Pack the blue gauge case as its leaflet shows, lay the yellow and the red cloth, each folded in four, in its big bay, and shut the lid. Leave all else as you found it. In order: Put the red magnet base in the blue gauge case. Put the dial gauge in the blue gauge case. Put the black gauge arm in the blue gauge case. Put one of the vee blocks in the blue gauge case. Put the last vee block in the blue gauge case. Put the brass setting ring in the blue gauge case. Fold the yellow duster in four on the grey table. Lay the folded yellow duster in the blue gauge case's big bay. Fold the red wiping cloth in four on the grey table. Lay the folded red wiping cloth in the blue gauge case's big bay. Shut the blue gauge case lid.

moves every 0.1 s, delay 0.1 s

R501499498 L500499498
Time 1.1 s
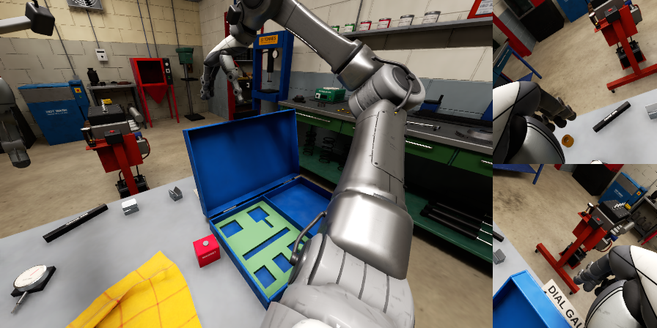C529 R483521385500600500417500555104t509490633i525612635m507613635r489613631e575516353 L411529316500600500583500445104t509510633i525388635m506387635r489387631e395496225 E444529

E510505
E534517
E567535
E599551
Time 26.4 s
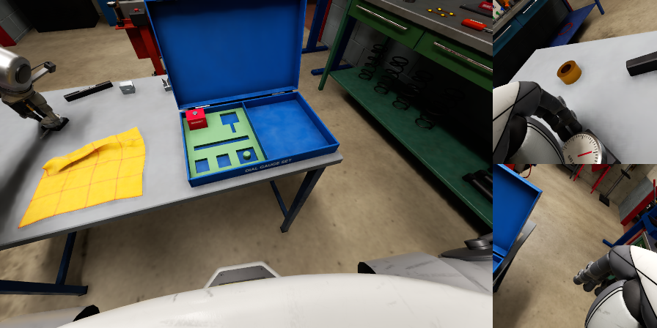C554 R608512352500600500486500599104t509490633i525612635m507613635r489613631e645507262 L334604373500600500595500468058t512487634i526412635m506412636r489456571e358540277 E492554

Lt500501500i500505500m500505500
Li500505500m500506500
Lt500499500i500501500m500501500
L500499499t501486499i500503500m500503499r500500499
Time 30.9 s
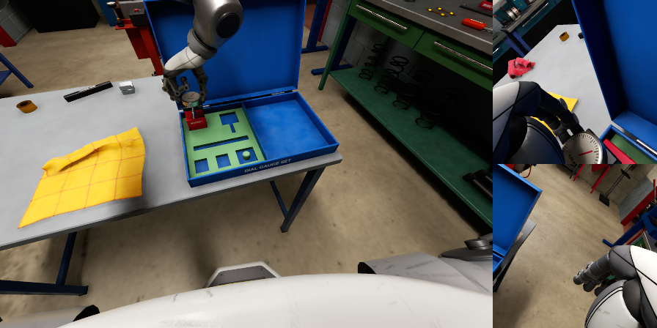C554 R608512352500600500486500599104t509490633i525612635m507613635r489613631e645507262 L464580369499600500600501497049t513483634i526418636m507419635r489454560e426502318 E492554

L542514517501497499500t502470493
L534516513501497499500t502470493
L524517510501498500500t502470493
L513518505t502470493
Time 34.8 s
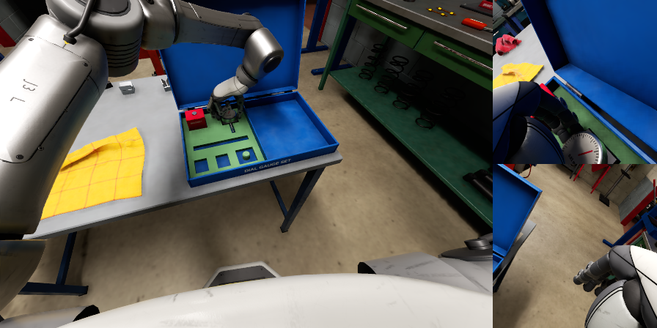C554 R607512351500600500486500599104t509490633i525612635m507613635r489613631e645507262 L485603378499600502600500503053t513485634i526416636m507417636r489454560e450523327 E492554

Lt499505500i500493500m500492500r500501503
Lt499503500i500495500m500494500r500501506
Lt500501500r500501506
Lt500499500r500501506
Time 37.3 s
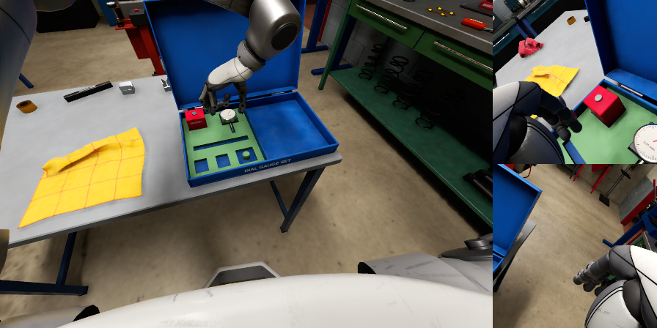C554 R607512352500600500486500599104t509490633i525612635m507613635r489613631e645507262 L488581358499600502600500503062t512488634i526410636m507410636r489456571e445500319 E492554

B502509492
B505519484
L497499499 B507530476
B509539469
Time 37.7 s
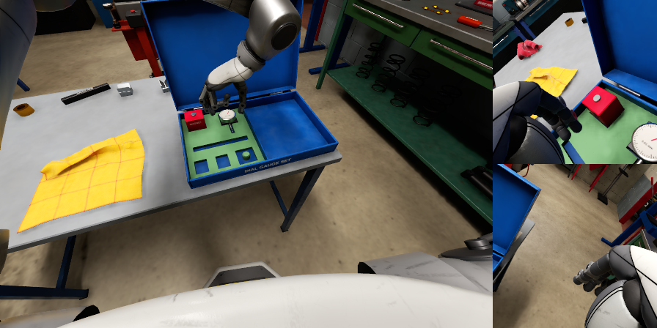C554 R607513352499600500486500599104t509490633i525612635m507613635r489613631e643506262 L487581358499600502600501503062t512488634i526410636m507410636r489456571e443500319 E492554

B511547462
B514553456
B515558451
B516562448
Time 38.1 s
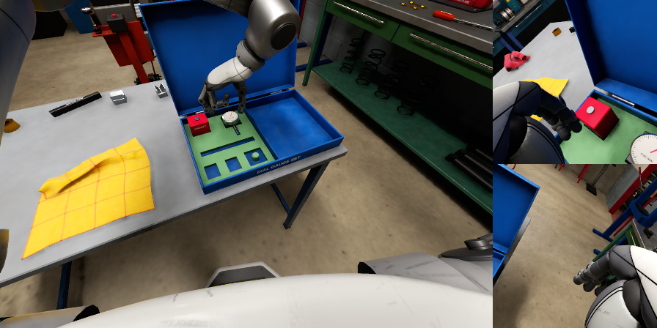C554 R607512352500600500486500599104t509490633i525612635m507613635r489613631e642506260 L487581359499600502600500503062t512488634i526410636m507410636r489456571e443500321 E492554

B517565446
B518566446
B517564447
B516562449
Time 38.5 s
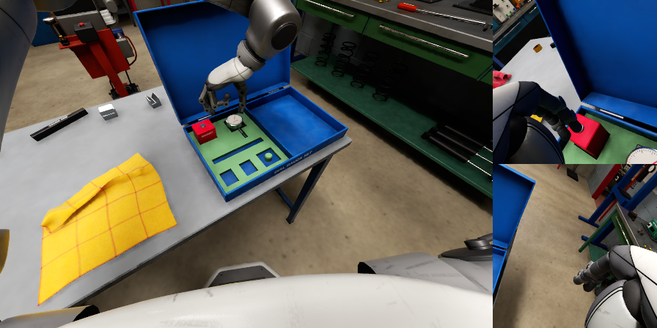C554 R607512352500600500486500599104t509490633i525612635m507613635r489613631e645507262 L488581359499600502600500503062t512488634i526410636m507410636r489456571e445500320 E492554

B515558452
B513552457
B511544463
B509537470
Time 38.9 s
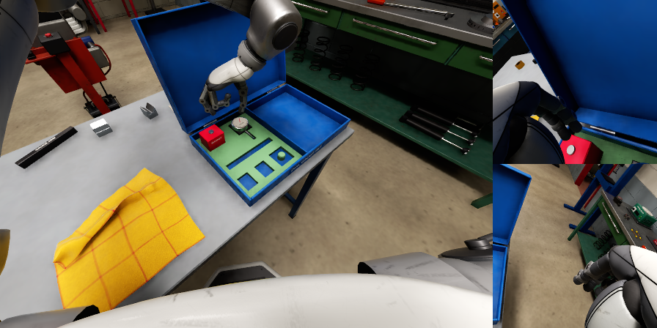C554 R608512352500600500486500599104t509490633i525612635m507613635r489613631e645507262 L488581358500600502600500503062t512488634i526410636m507410636r489456571e446500319 E492554

B507528477
B504518485
hold
hold
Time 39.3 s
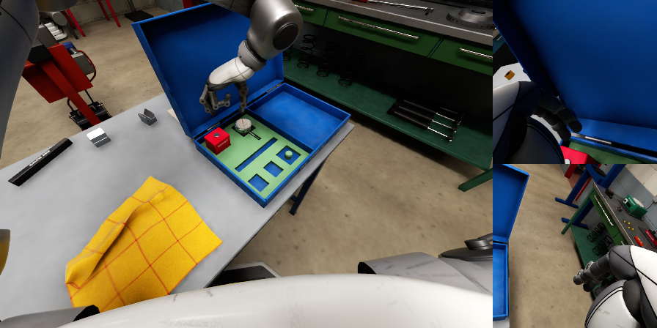C554 R608512352500600500486500599104t509490633i525612635m507613635r489613631e646507262 L488581358500600502600500503062t512488634i526410636m507410636r489456571e446500319 E492554

hold
hold
hold
hold
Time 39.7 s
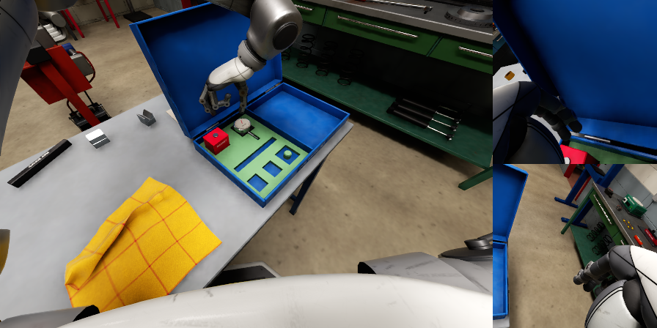C554 R608512352500600500486500599104t509490633i525612635m507613635r489613631e644507262 L488581358499600502600501503062t512488634i526410636m507410636r489456571e445500319 E492554

hold
hold
L497499493t500499500i500501500m500502500
L492500486500501500500t501495500i500505500m500505500
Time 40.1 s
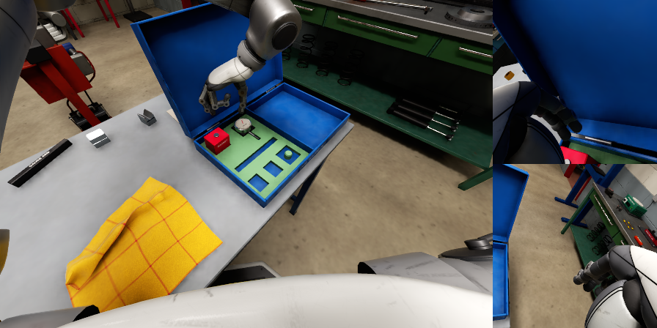C554 R608512352500600500486500599104t509490633i525612635m507613635r489613631e645507262 L488581358500600502600500503062t512488634i526410636m507410636r489456571e445500319 E492554

L485500476500502500500t501492500i500508500m500508500
L480501467500503500500t502490500i500510500m500510500
L477501458500504500500t502490500i500510500m500511500
L473502452499504500500t502491500i500506500m500506500
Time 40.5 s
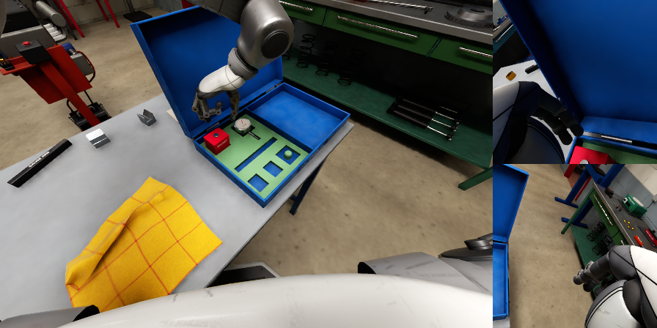C554 R607512351500600500486500599104t509490633i525612635m507613635r489613631e645507262 L482582349500600502600500500046t513481634i526418636m507419636r489456571e438496317 E492554

L469502453499504500500t500497500i500506500m500505500
L465502457499504500500t500497500e470490488
L460502463498504500500t500496499i499504499m500504499e467491486
L455502468498504501500t500499500i500501500m500501500
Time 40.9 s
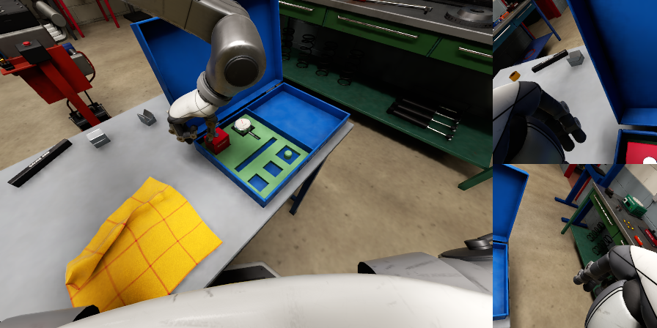C554 R607512352500600500486500599104t509490633i525612635m507613635r489613631e645507262 L470583330500600503600500493031t515473634i526427636m507427636r489456571e424491312 E492554

L451503473499505501500t500499500
L448503476499505500500i500499500m500499500
L446502481499504500500e450500472
L445502485499504501500e451501468
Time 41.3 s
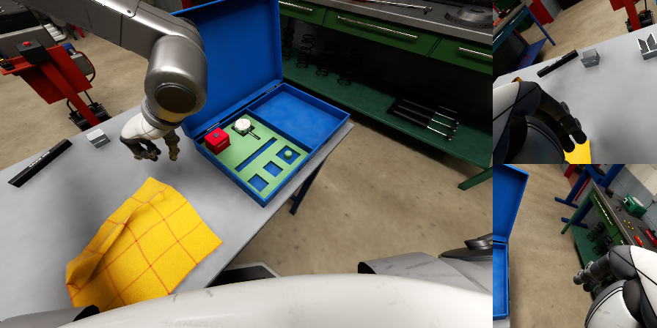C554 R608512352500600500486500599104t509490633i525612635m507613635r489613631e645507262 L450584318501600502599500486028t515471634i526428635m507428636r489456571e405489303 E492554

L444502490499504501500e450505464
L443502495500504501500e449508458
L442502498500504501500e451511453
L442502499500504501500e454513449
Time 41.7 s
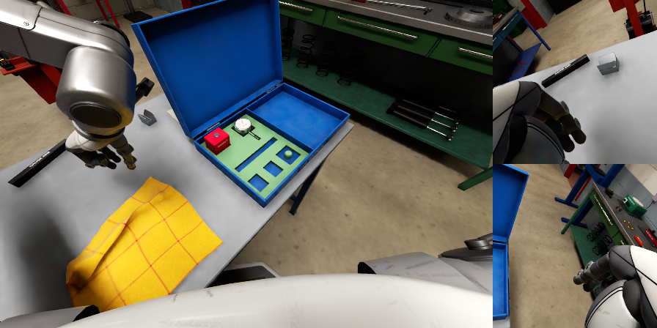C554 R608512352500600500486500599104t509490633i525612635m507613635r489613631e645507262 L427585314501600501598499480028t515471634i525427635m507427635r489456571e383491287 E492554

L443502501500504501500e459515448
L443502505500504501500e466517449
L444502510500503501500
L444501514500503501500
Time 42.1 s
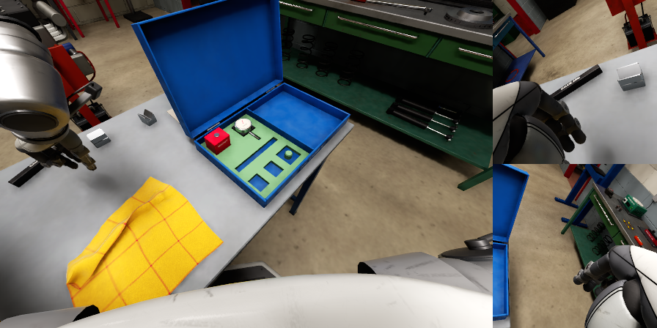C554 R608512352500600500486500599104t509490633i525612635m507613635r489613631e645507262 L403587315501600500596499474028t515471634i525427635m507427635r489456571e365497264 E492554

L444501517501503501500
L445501518501503501500
L445501518
L446502518501502501500
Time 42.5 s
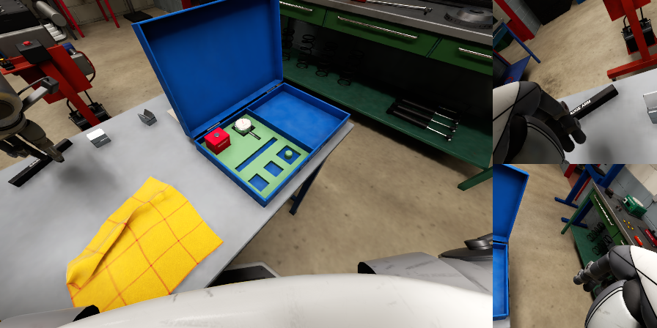C554 R608512352500600500486500599104t509490633i525612635m507613635r489613631e645507262 L380587322501600500595499469028t515471634i525427635m507427635r489456571e357505248 E492554

L449503518501503501500e497505491
L454505515501503501500
L465507511
L476510507500501502500
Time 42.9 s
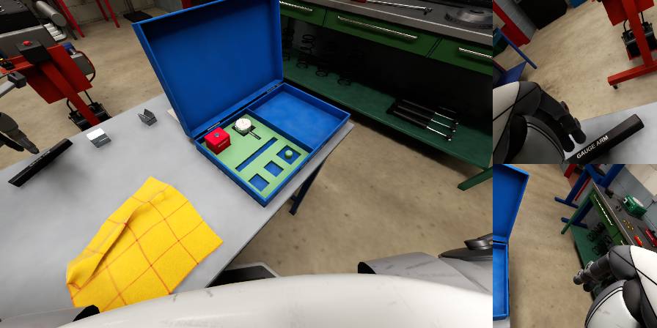C554 R608512352500600500486500599104t509490633i525612635m507613635r489613631e645507262 L359589329501600500594499466028t515471634i525427635m507427635r489456571e355508243 E492554

L487508504
L496506501
L499503499501500500500
hold
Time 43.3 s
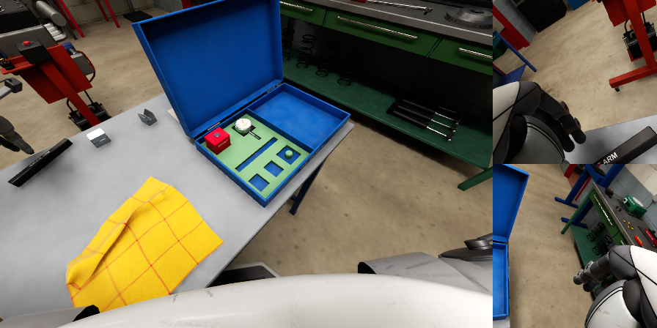C554 R608512352500600500486500599104t509490633i525612635m507613635r489613631e645507262 L352593331500600500594500465028t515471634i525427635m507427635r489456571e355509244 E492554

hold
hold
L500503500
L499508500
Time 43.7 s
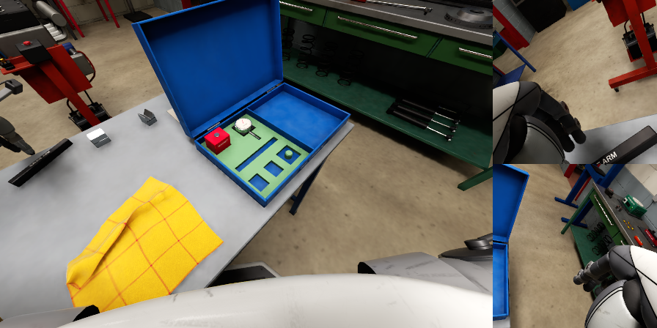C554 R608512352500600500486500599104t509490633i525612635m507613635r489613631e645507262 L352593331500600500594500465028t515471634i525427635m507427635r489456571e354509244 E492554

L498514501e499506508
L498518501
L498520500
L500518500
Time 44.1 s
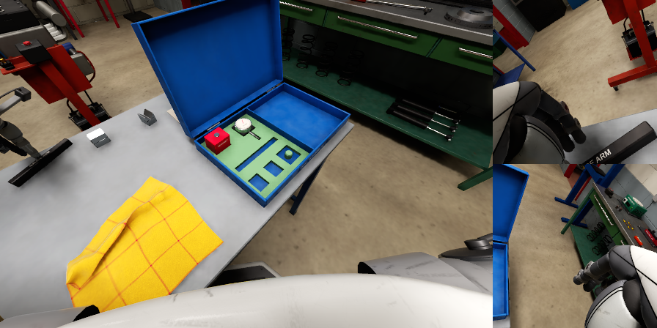C554 R608512352500600500486500599104t509490633i525612635m507613635r489613631e645507262 L351599332500600500594500465028t515471634i525427635m507427635r489456571e354511246 E492554

L500513499
L500508499
hold
hold
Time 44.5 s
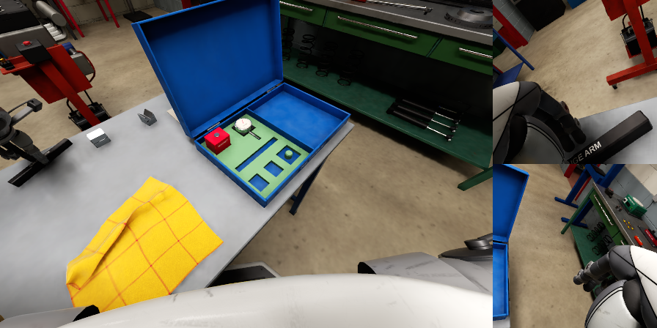C554 R608512352500600500486500599104t509490633i525612635m507613635r489613631e645507262 L351605332500600500594500465028t515471634i525427635m507427635r489456571e354512249 E492554

L500499499500499500500
hold
hold
Lt500499500i500501500m500502500
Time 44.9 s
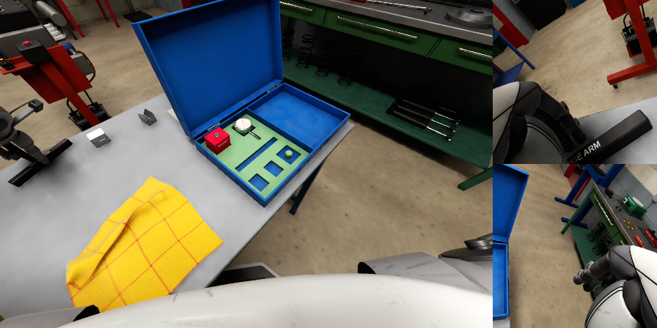C554 R608512352500600500486500599104t509490633i525612635m507613635r489613631e645507262 L351606332500600500594500466028t515471634i525427635m507427635r489456571e354512250 E492554

Lt501495500i500504500m500505500
Lm500505500
Lt501496500i500504500m500505500
Lt501496500i500504500m500505500
Lt500501500i500504500m500505500
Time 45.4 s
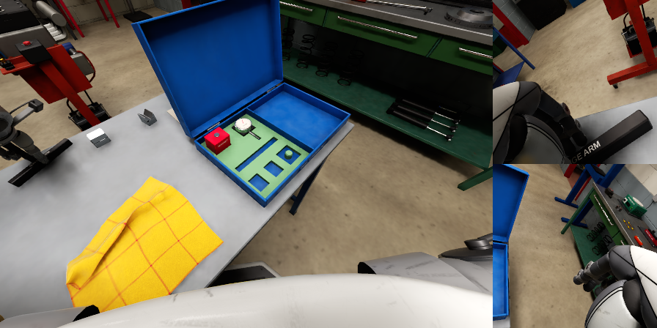C554 R608512352500600500486500599104t509490633i525612635m507613635r489613631e645507262 L351606332500600500594500466019t516467634i525431635m507433635r489456571e354512250 E492554

Li500504500m500505500
Li500505500m500501500
Li500505500m500499499
Li500505500
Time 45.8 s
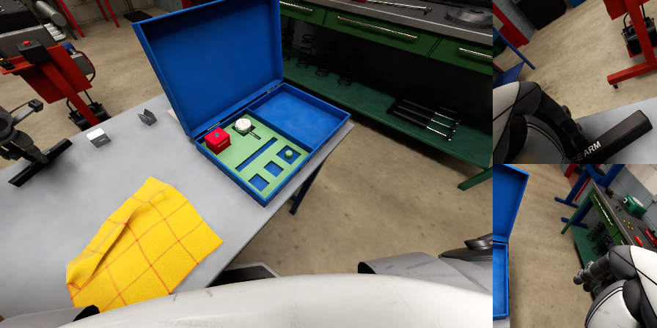C554 R608512352500600500486500599104t509490633i525612635m507613635r489613631e645507262 L351605332500600500594500466015t515468634i525437635m507437636r489456571e354512250 E492554

Lt501489497i499504498m500506498r500500499
Lt502478493i498508496m499512496r500500497
Lt503470489i497512494m499514494
Lt503472490i498512495r500500497
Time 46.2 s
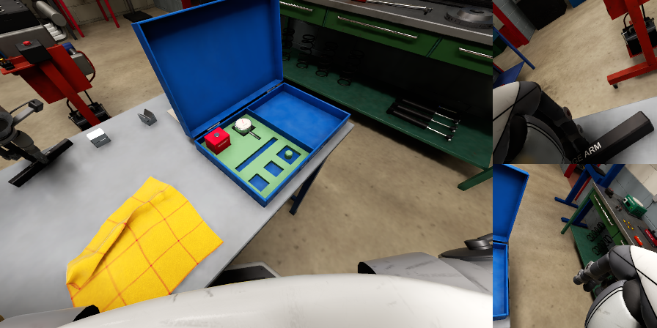C554 R608512352500600500486500599104t509490633i525612635m507613635r489613631e645507262 L351606332500600500594500466012t516467634i525439635m507439635r489456570e354512250 E492554

Lt503473490r500500497
Lt503473489r500500497
Lt503473489r500499497
Lt502473490r500499497
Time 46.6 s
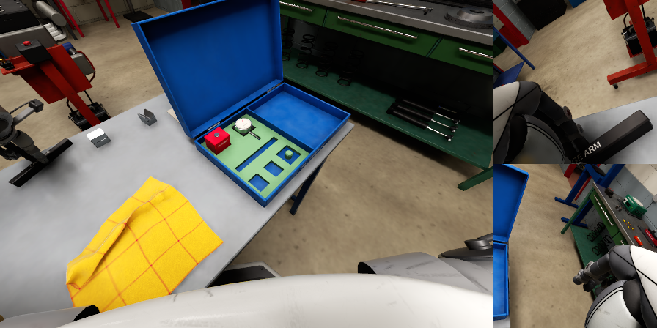C554 R608512352500600500486500599104t509490633i525612635m507613635r489613631e645507262 L351606332500600500594500466011t516466634i526439635m507439635r489456566e354512250 E492554

L500495499t502473490r500499497
L500491499t502473490r500499497
L501483499t502473489
L502476499t502473489m498513493r500499499
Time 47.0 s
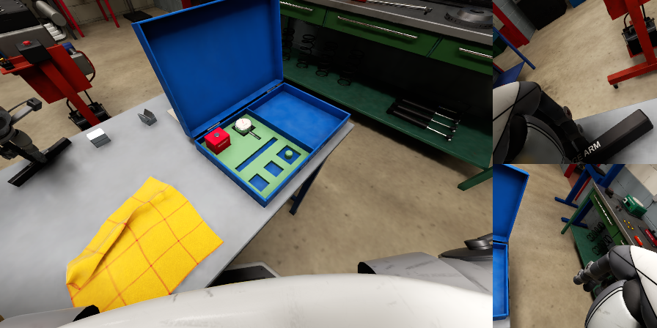C554 R608512352500600500486500599104t509490633i525612635m507613635r489613631e645507262 L351604332500600500594500466011t516466634i526439635m507439635r489455562e354512249 E492554

L508471497500501500500t502473490r500499499
L516471495t502473490
L528475493500502500500t502473490
L538480491500503500500t502473490
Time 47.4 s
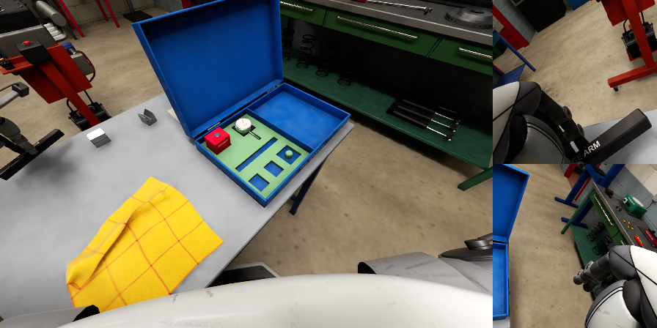C554 R608512352500600500486500599104t509490633i525612635m507613635r489613631e646507262 L355593331500600500594500465011t516465634i526439635m506439635r489453560e354510244 E492554

L547483490500503500500t502473490e505490508
L552486489500503500500t502473490e507487514
L554486488500503500500t502473490
L553487487499503500500t502473490
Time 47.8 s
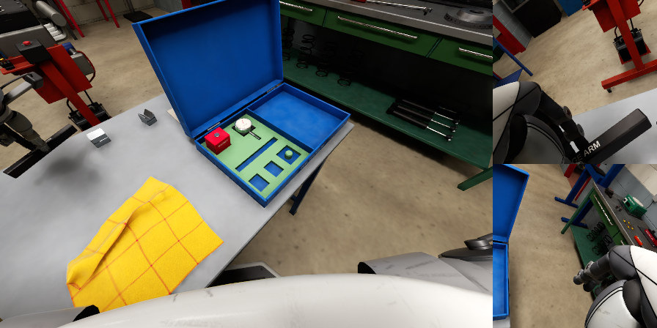C554 R608512352500600500486500599104t509490633i525612635m507613635r489613631e645507262 L374586327499600501592501461011t516465634i526439635m505439635r489453560e356507246 E492554

L554487488499504499500t502473490m500513493
L555488490499504499500t502473490e516482531
L555490493499504499500t501473490e522479538
L555492495499504499500t501473490e526480541
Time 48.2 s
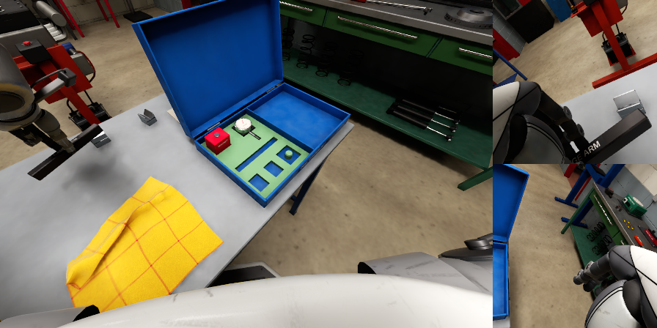C554 R608512352500600500486500599104t509490633i525612635m507613635r489613631e645507262 L397581323499600501590501456011t516465634i526439635m506439635r489453560e360501256 E492554

L556493496500504499500t501473490e531482544
L556494496500504499500t501473490e536482545
L556495497499504499500t501473490e540483546
L556495498499504499500t501473490e544486544
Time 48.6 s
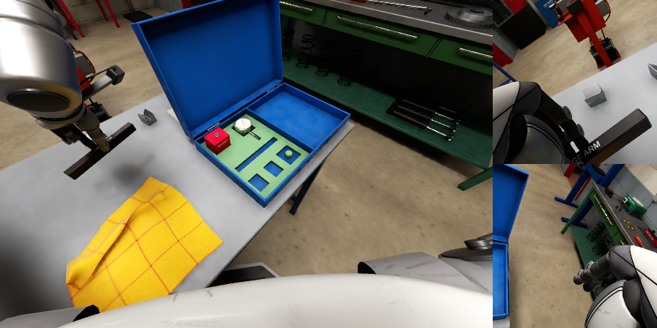C554 R608512352500600500486500599104t509490633i525612635m507613635r489613631e645507262 L420578321499600501587501451011t516466634i526439635m506439635r489453560e373492274 E492554

L556496500500504499500t501473490e548488542
L556498502500504499500t501473490m500514493e550490539
L556499504500505499500t501473490e552494536
L555500505500505499500t501473490e552497532
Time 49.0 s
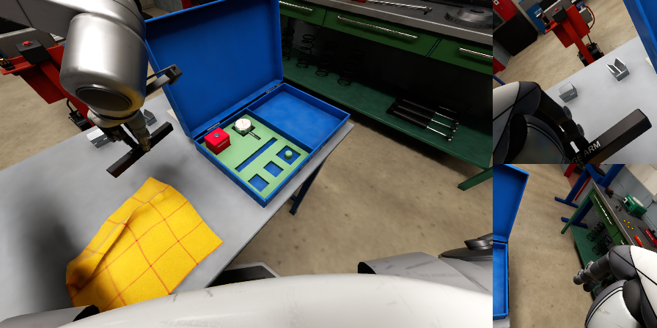C554 R608512352500600500486500599104t509490633i525612635m507613635r489613631e645507262 L444577322499600501584501446011t516466634i526439635m506439635r489453560e393486293 E492554

L555501505499504499500t500473490e552499529
L555502507500504499500t500473490e552502526
L554504509500505499500t500473490e551505522
L554506512500505499500t500473490e549508519
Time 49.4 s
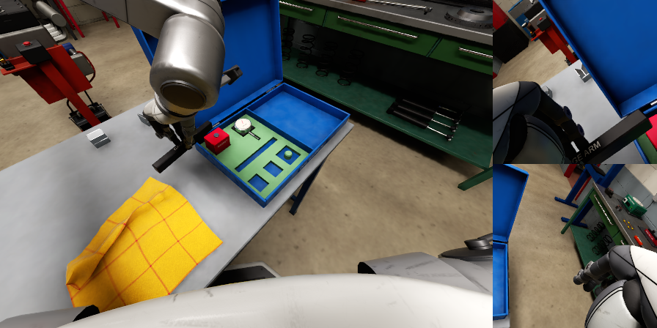C554 R608512352500600500486500599104t509490633i525612635m507613635r489613631e645507262 L468578325499600500580501440011t516466634i526439635m507439635r489453560e416485305 E492554

L552509515500505499500t500473490e547512518
L551511518500505498500t500473490e545515516
L548513519501505498500t500473490e543516514
L545514518501504499500t500473490e541518512
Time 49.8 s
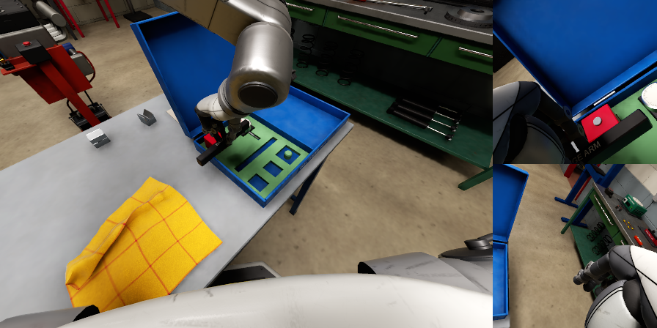C554 R608512352500600500486500599104t509490633i525612635m507613635r489613631e645507262 L491582331499600499576501435011t516466634i526439635m507439635r489453560e437489313 E492554

L537516515501503499500t500474490e535519510
L528518511501503499500t500474490e527519508
L516519507t500473490e518517507
L507518503500501499500t500473490e511514506
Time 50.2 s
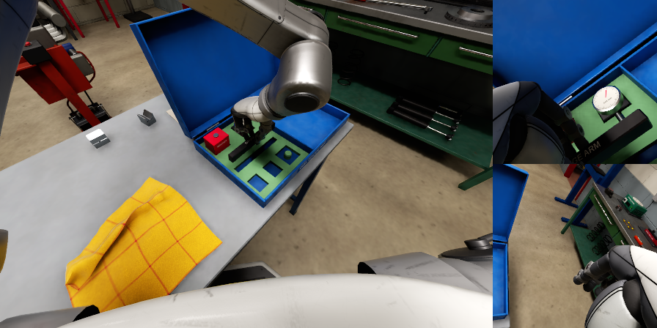C554 R607512352500600500486500599104t509490633i525612635m507613635r489613631e644507262 L507589338499600500572501431011t516466634i526439635m507439635r489453560e451496317 E492554

L502513501t500474490
L500507499t500474490
L499503499t500474490
Lt500474490
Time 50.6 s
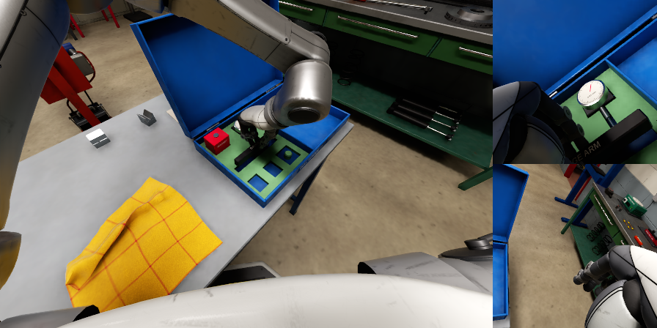C554 R607512352500600500486500599104t509490633i525612635m507613635r489613631e645507262 L509596339499600500571500430011t516466634i526439635m507439635r489453560e455501319 E492554

Lt500474490
Lt500474490
Lt500474490
L499499499t500474490
L499500499t500474490
L500502499499500500500t500474490
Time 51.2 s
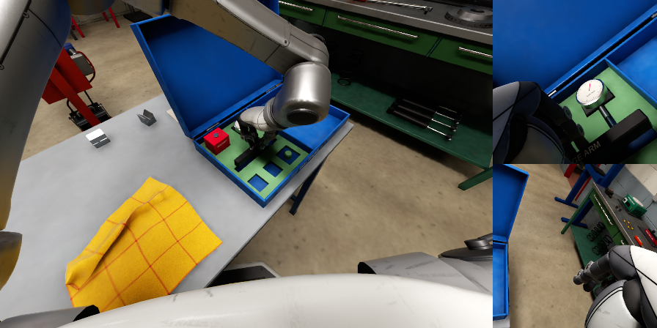C554 R607512352500600500486500599104t509490633i525612635m507613635r489613631e645507262 L509596339500600500571500430011t516466634i526439635m507439635r489453560e455501319 E492554

L500503500498501501500t500474490
L499504500t499474490
L499503500499500501500t499474490
L500503499t499474490
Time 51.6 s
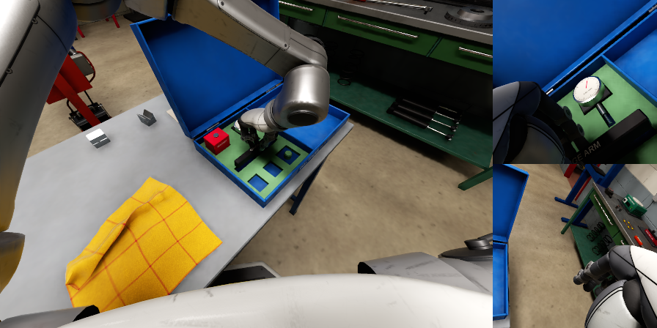C554 R607512352500600500486500599104t509490633i525612635m507613635r489613631e645507262 L509598340498600498571500429011t516466634i526439635m507439635r489453560e455503320 E492554

L500503499t499474490
L499504499t499474490
L499504499t499474490
L499503499t499474490
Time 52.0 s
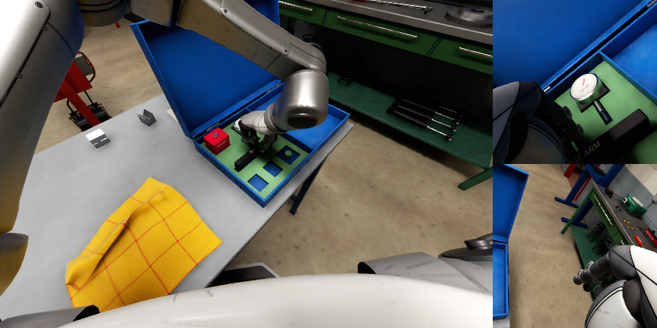C554 R607512352500600500486500599104t509490633i525612635m507613635r489613631e645507262 L509600340498600497571500430011t516466634i526439635m507439635r489453560e456504320 E492554

L499503498t499474490
L499503498501500499500t499474490
L499503498502500498500t499474490
L498501499502500498500t499474490
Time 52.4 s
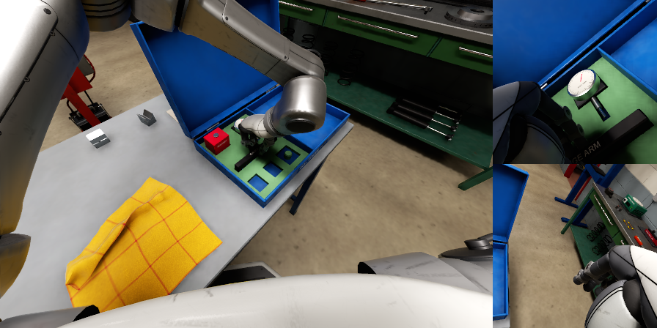C554 R607512352500600500486500599104t509490633i525612635m507613635r489613631e645507262 L509603340498600498571500430011t516466634i526439635m507439635r489453560e456506321 E492554

L498500499502500499500t499474490
Lt499474490
Lt499474490
Lt499474490
